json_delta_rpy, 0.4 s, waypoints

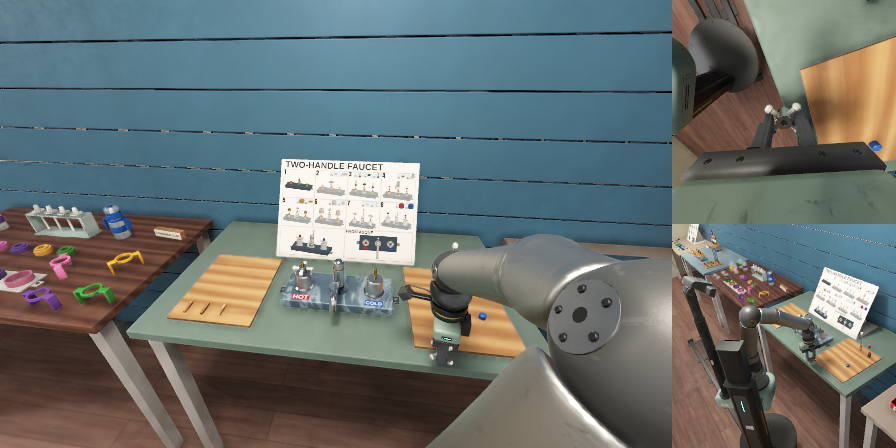R 154 -328 55, -8 -5 -100, 52 -86 0, 29. Base. Camera 4 93 595, 68 -54 -49, -62 -79 0

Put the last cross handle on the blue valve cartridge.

{"arm": {"position": {"x": 45.6, "y": -6.8, "z": 51.7}, "rotation": {"roll": -0.1, "pitch": -0.1, "yaw": -6.1}, "grip": 0.00}, "base": {"forward": -0.1, "left": -0.1, "turn_left": 0.0}}
